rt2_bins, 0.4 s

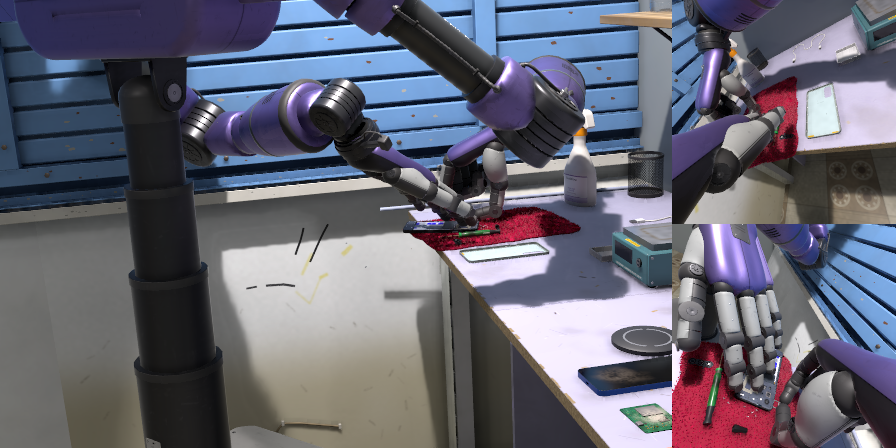R 637 -303 9, -6 1 -100, -26 96 2, 0, tips 29 72 195, 31 99 198, 12 78 112, -17 74 101, -38 72 92. L 384 -294 6, -6 1 -100, -98 21 6, 51, tips 97 -182 130, 47 -251 169, 8 -268 179, -31 -254 171, -70 -215 149. Camera -1068 -1310 526, 75 62 -25, 62 -78 -7

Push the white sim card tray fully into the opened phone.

0 127 127 128 128 128 133 255 128 128 128 128 128 128 128 128 128 128 128 128 128 128 128 128 128 128 128 128 128 178 128 128 128 128 128 128 128 127 127 128 128 128 128 128 128
